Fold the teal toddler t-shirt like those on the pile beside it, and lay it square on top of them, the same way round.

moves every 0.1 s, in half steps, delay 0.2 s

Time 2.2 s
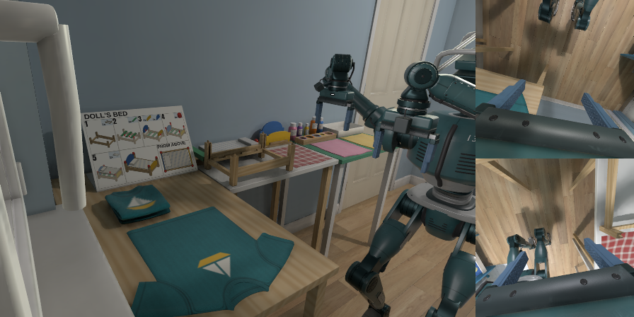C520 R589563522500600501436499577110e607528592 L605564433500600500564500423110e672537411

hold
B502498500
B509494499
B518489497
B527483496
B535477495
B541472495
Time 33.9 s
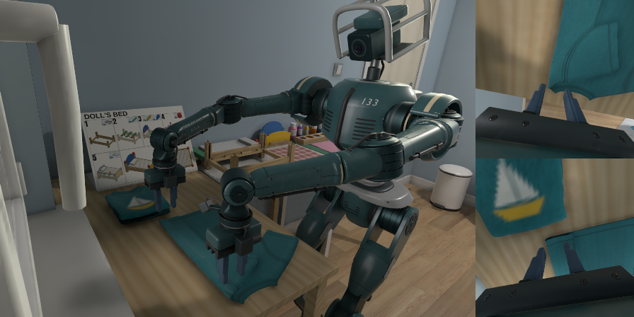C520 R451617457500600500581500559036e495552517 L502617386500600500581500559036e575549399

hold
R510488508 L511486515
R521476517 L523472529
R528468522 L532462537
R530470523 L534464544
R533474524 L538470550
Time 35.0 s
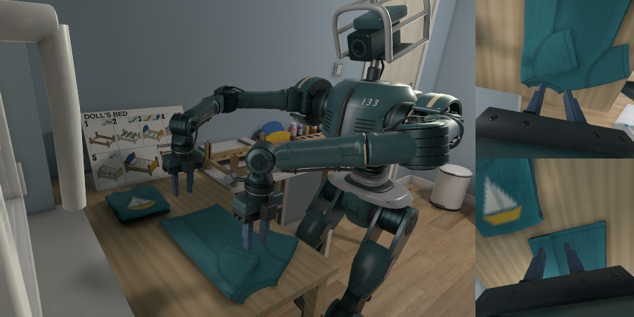C520 R463608467499600500581501559036e491546534 L516607404500600500581501559036e587537387

R548502537 L555500572
R548500537 L554502570
R546500534 L551504566
R543502533 L548506563
R540504529 L545506559
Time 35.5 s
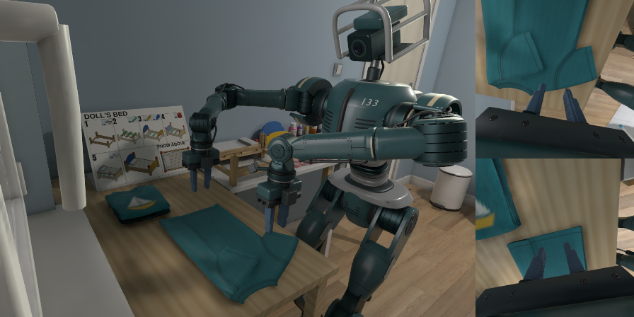C520 R475609475499600500581501559036e491545548 L529608421500600500581501559036e592534384

R536504528 L541506553
R533504524 L539506548
R528504520 L535506542
R518502514 L520504525
L507502509
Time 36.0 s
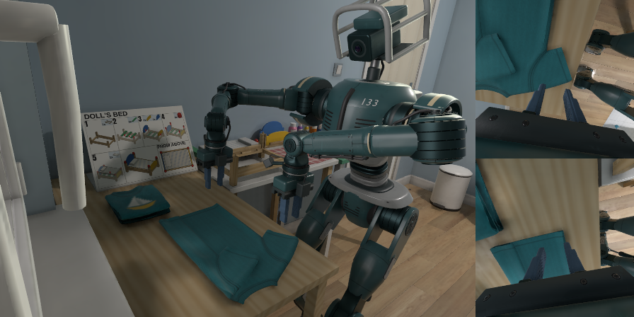C520 R486609484500600500581500559036e493545557 L542609437500600500581500559036e592533384

hold
hold
R499510497 L500508500
R497518497 L499518502
R497524497 L501524503
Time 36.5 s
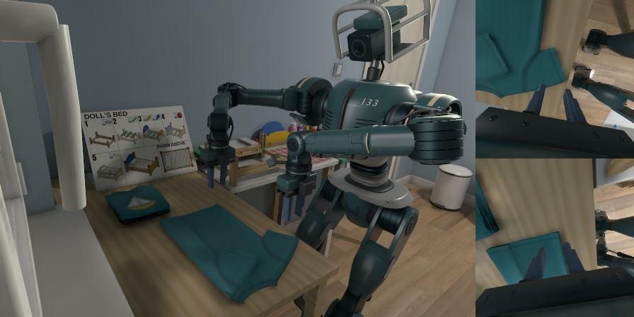C520 R488610485500600500581500559036e493545559 L544610439500600500581500559036e591534384

R497526497 L503526503
R497528497 L503528503
R497532497 L502532501
R497536497 L502534501
R497536497 L501536503
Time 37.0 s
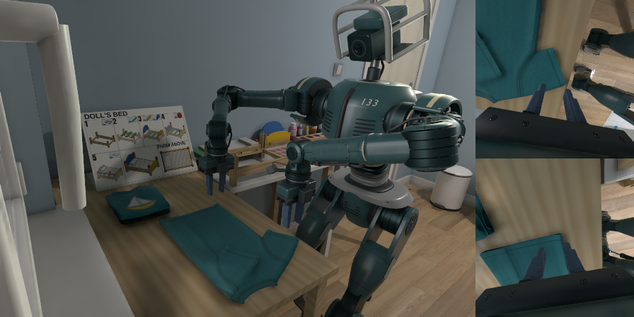C520 R487616484500600500581500559036e493548557 L544616440500600500581500559036e590537385

R499534497e499508493 L500534500e489512506
R499532497e500506496 L500534500
R500530500e500506496 L500530500
R500528500e501512498 L502528501
R500524500e501510498 L500524500
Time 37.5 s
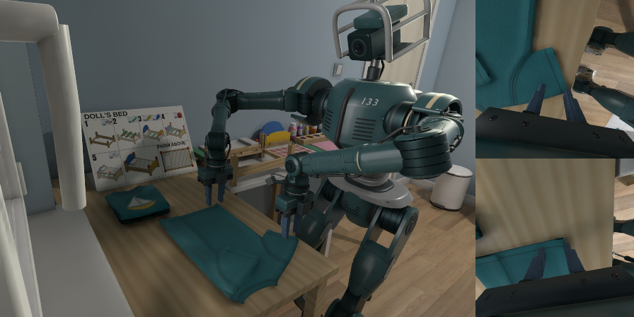C520 R487625483500600500581500559036e493551555 L544625440500600500581500559036e588541386

R500520500 L500520500
R500512500 L500512500
hold
hold
hold
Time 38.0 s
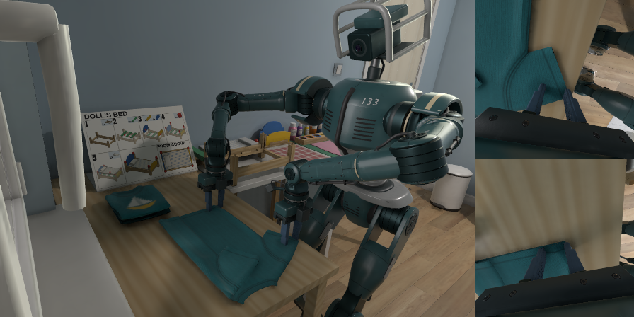C520 R486630483500600500581500559036e493553554 L544630440500600500581500559036e587544386

R500504500500500500497 L499504497500500500497
R498504499
R498504499501500498497 L497504497500500500497
R498504499
R498504499501500498497 L497504497500500500497
R496504498
R496504498500500500497 L497504497500500500497
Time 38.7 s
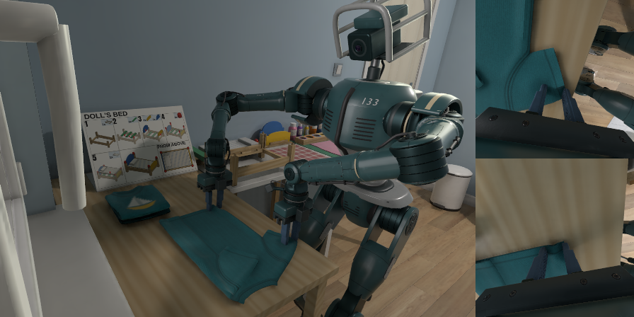C520 R486630483500600500581500559030e493553554 L544630440500600500581500559030e587544386

L497504497
R498504499500500500497 L497504497498500499497
R496504498 L497504497
R496504498501500498497 L497504497500500500497
L497504497
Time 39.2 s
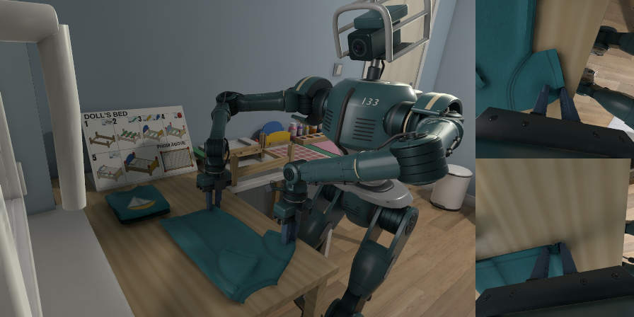C520 R486630482500600500581501559021e493553553 L543630440499600500581500559022e587544386

R498504499500500500497 L497504497500500500497
R496504498 L497504497
R496504498500500500497 L497504497501500498497
L497504497
R498504499503500499497 L499504497500500500497
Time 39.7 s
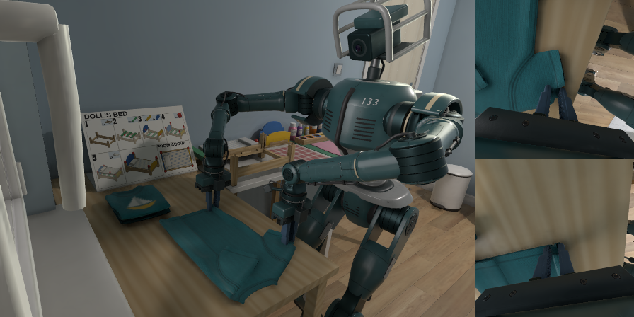C520 R485630482500600499581501559015e492553553 L542630439499600500581500558016e587544386

L499504497
R500504500500500500497 L501504498500500500497
hold
L500504500498500499497
hold
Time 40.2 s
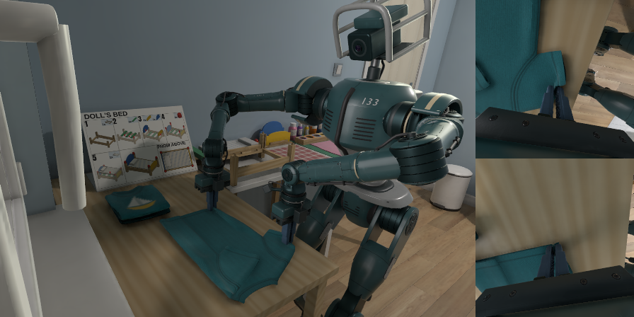C520 R484630481500600500581500559004e492553552 L542630439500600500581500558006e587544386

hold
R498504499 L499504497
R494504498 L496504494
R494504498
hold
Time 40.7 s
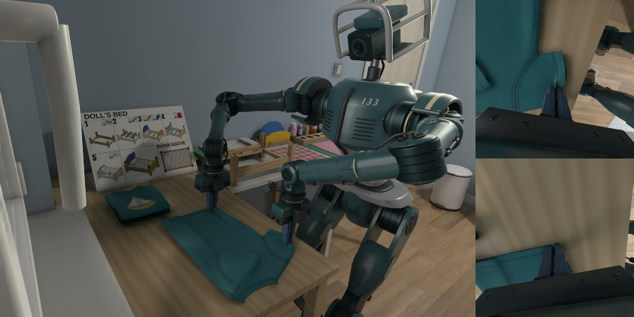C520 R484630481499600500581501559004e492553552 L542630439500600499581501558004e587544387

hold
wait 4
R500500500501500498500 L497494497
R500496500502500496500 L497482497
R498492499503500497500 L495474496
R498490499 L495472496
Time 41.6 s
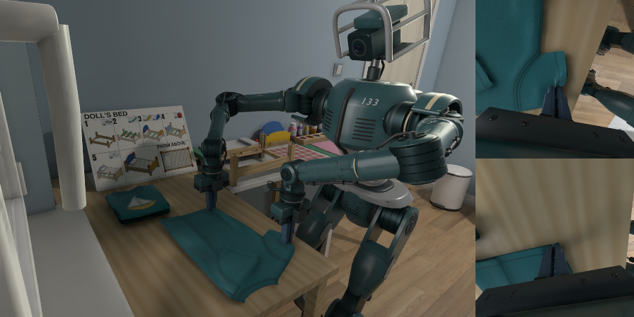C520 R484630481500600500581500559004e492553552 L541629438500600500581500558003e587544387

R498490499501500498500 L493474495
R498490499502500496500 L492476494
R498490499503500497500 L490474494
R498490499503500497500 L488474493
R498492499502500494500 L487474490
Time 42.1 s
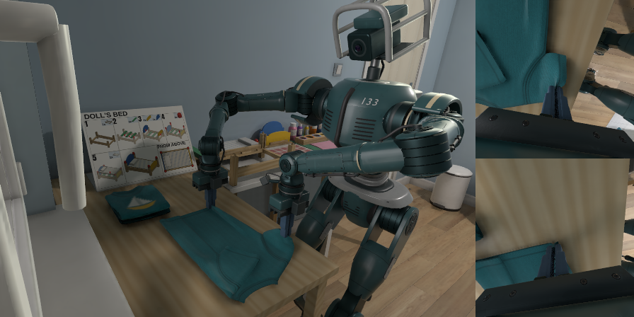C520 R483627481503600502581496559004e492552551 L539622437500600499581500558003e588541386

R499492497502500494500 L485474489
R497492497504500495500 L482472486
R497490497505500493500 L480474485
R494490498505500493500 L475474481
R493492495505500493500 L473476480
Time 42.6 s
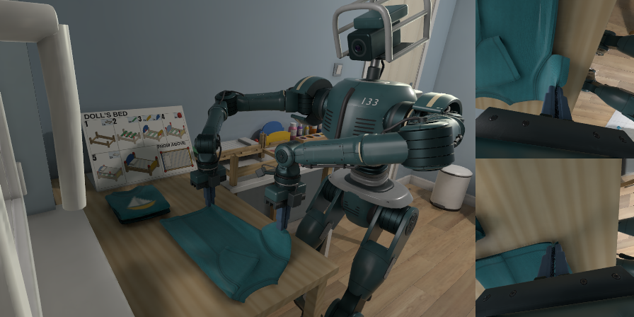C520 R483625480507600505581491558004e492552549 L535615434500600500581500558003e589537386

R493494495505500493500 L470478479
R493494495505500493500 L470482479
R493494495507500492500 L469484476
R492494494507500492500 L465486475
R492496494507500492500 L464488472
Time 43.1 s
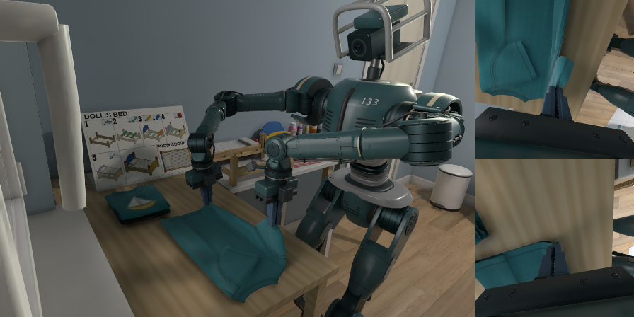C520 R481623479513599509580484558004e491551545 L529610429500600500581500558003e588535386

R492498494506500492500 L463492474
R492498494506500492500 L465496475502500501500
R494500493505500493500 L465502475503500499500
R493502495505500493500 L468508474
R493504495505500493500 L469514476502500496500
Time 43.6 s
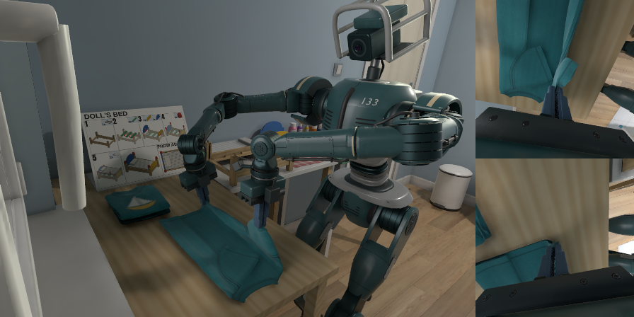C520 R479622478521596515578474557004e491552538 L518607422500600501581499559003e585536389

R493504495505500493500 L469518476502500496500
R495504496504500495500 L470520479502500496500
R494504498504500495500 L473520480502500496500
R496504498504500495500 L476520484
R497504497504500495500 L478520485503500499500
